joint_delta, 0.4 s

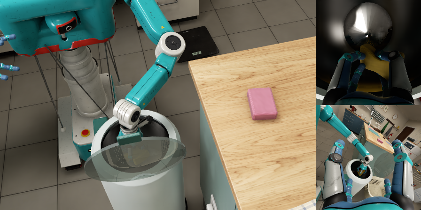R joints 40 46 0 131 103 -59 89, 398 -119 983, 17 98 -12, 95 -20 -25, 126, tips 0 -73 123, 72 0 123, 0 72 123, -72 0 123. L joints 63 36 -58 74 65 -81 -58, 557 186 579, 5 -6 -100, 26 97 -4, 35, tips 0 29 124, 18 0 123, 0 -19 123, -36 0 125. Torso joints 244. Camera 1293 242 1702, -64 5 -77, 18 98 -9

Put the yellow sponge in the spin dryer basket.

L474384478281478609403485t500494499i500500500m500500500r509500499
